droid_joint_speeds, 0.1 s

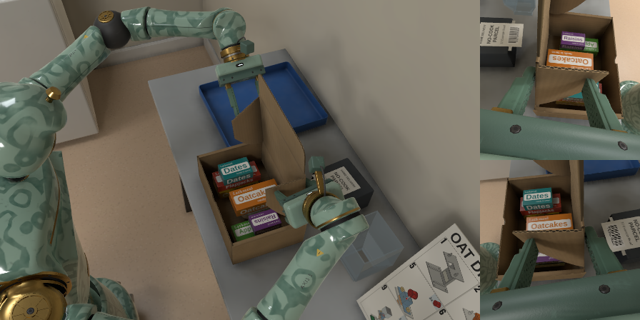R joints 95 32 -49 71 -104 106 -91, 640 -121 231, 1 78 -63, 99 7 11, 56. L joints 121 39 -98 70 -59 83 -97, 640 132 228, 0 -78 -63, -99 8 -10, 57. Torso joints 174. Base. Camera 352 -578 1005, 21 58 -79, 94 -34 0

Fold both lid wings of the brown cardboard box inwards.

[-0.76, 0.36, 0.52, 1.20, -0.09, -0.81, 0.27, 0.49, -0.29, 0.71, 0.26, 1.21, 0.03, -1.24, 0.04, 0.51, -0.010, 0.000, 0.000, 0.00]
